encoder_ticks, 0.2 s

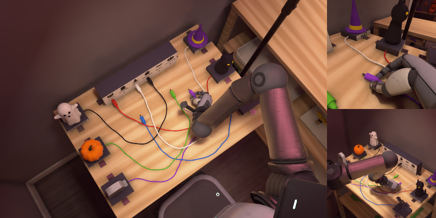R joints 103 34 25 116 35 80 32, 471 -245 11, 66 0 -75, 1 -100 0, 2, tips 14 29 105, 13 50 105, 5 37 58, -8 34 51. Torso joints 762. Base. Camera 270 95 1064, 21 -19 -96, -63 -77 1
3218,2430,2336,3366,2444,2955,2408,2,14,29,105,13,50,105,5,37,58,-8,34,51,762,0,0,2048

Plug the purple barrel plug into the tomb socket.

3218,2429,2337,3366,2447,2954,2406,0,14,48,98,16,34,99,5,37,54,-8,34,49,762,0,0,2048
